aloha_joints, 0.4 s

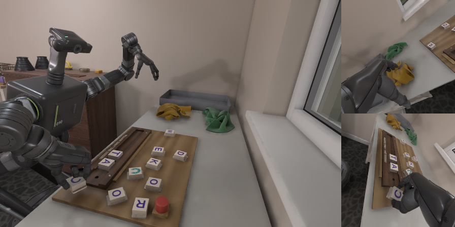R joints 123 87 -87 111 117 -75 -31, 449 -350 59, 0 0 -100, 55 84 0, 17, tips 15 25 124, 16 69 125, 7 44 70, -10 40 62, -21 40 56. L joints 140 69 -67 114 96 -108 46, 426 316 243, 0 0 -100, -100 0 0, 96, tips 15 12 123, 21 -106 124, 4 -106 125, -13 -107 122, -28 -104 102. Torso joints 100. Base. Camera 757 -692 412, -16 93 -34, 98 19 6
[2.445, 1.204, -1.162, 1.989, 1.682, -1.887, 0.797, 1.00, 0.015, 0.012, 0.123, 0.021, -0.106, 0.124, 0.004, -0.106, 0.125, -0.013, -0.107, 0.122, -0.028, -0.104, 0.102, 2.149, 1.514, -1.518, 1.929, 2.035, -1.312, -0.549, 0.17, 0.015, 0.025, 0.124, 0.016, 0.069, 0.125, 0.007, 0.044, 0.070, -0.010, 0.040, 0.062, -0.021, 0.040, 0.056, 0.100, 0.000, 0.000, 0.000]

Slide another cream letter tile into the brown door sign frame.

[2.444, 1.204, -1.163, 1.988, 1.681, -1.886, 0.796, 1.00, 0.015, 0.012, 0.123, 0.021, -0.106, 0.124, 0.004, -0.106, 0.125, -0.013, -0.107, 0.122, -0.028, -0.104, 0.102, 2.164, 1.541, -1.448, 2.150, 1.659, -1.274, 0.235, 0.02, 0.018, 0.048, 0.116, 0.019, 0.045, 0.117, 0.007, 0.044, 0.065, -0.010, 0.041, 0.058, -0.021, 0.040, 0.053, 0.100, 0.000, 0.000, 0.000]
